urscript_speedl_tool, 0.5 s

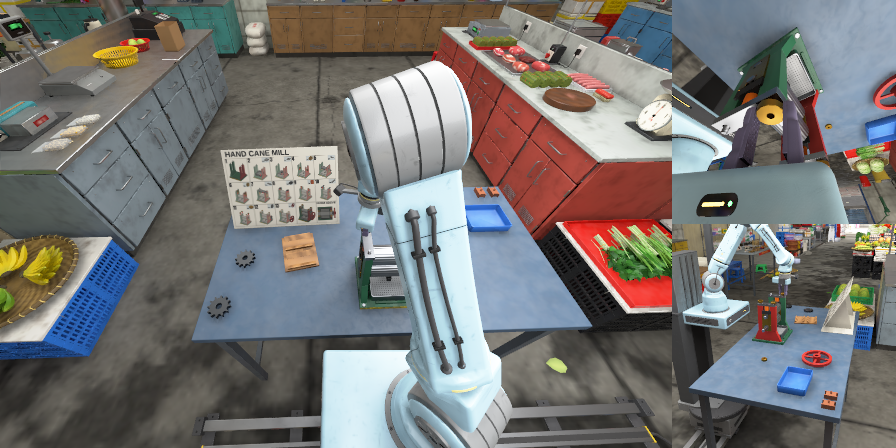R 89 532 459, 0 100 -1, 28 1 96, 27. Base. Head 0 49. Camera 779, 0 76 65, 100 0 0

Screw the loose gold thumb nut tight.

speedl(in_tool([-0.023, -0.015, 0.000, 0.01, 0.00, 2.19]), a=5)
rq_move(191)
set_base([0.000, 0.000, 0.000])
set_head([0.00, 0.00])
